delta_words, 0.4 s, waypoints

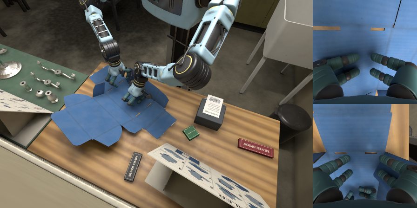R -200 743 631, 2 100 -2, 69 0 72, 57, tips 19 -37 119, 19 37 119, -19 36 118, -19 -37 119. L -122 773 500, -30 92 -27, -61 -40 -68, 20, tips 19 18 109, 19 -18 108, -19 -18 109, -19 18 109. Base. Camera 776, 0 84 54, 100 0 0

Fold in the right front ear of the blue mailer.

R left 12 up 7 away 1 tipaway 0 close 1t499501499i500500501m500501501r500500500 L right 2 down 7 tipleft 1 open 19t500500500i500476510m500499500r500500500 B500500500
